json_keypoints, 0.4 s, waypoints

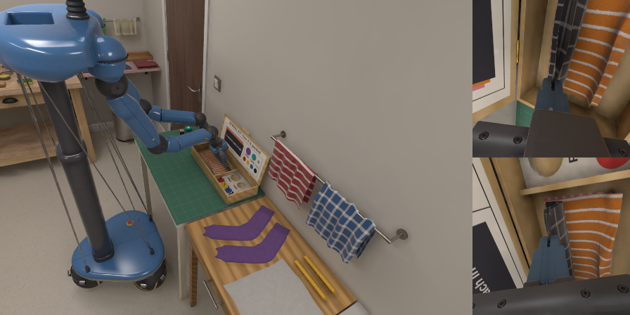R 640 -141 95, 43 0 -90, -90 1 -43, 2. L 642 16 95, 42 0 -91, -91 1 -42, 3. Base. Camera -56 -1277 1108, 45 66 -60, 86 -50 10
{"right": {"points": [589.4, -141.2, 203.7, 650.6, -141.4, 99.9, 630.4, -141.1, 90.4]}, "left": {"points": [591.3, 15.4, 203.5, 631.9, 15.8, 90.0, 652.5, 15.6, 99.7]}, "base": [0.0, 0.0, 0.000]}

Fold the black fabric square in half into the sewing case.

{"right": {"points": [571.1, -141.5, 182.9, 632.6, -141.7, 79.4, 614.6, -141.4, 70.6]}, "left": {"points": [573.6, 15.1, 183.5, 614.0, 15.7, 69.8, 637.3, 15.4, 80.9]}, "base": [0.1, 0.2, 0.000]}
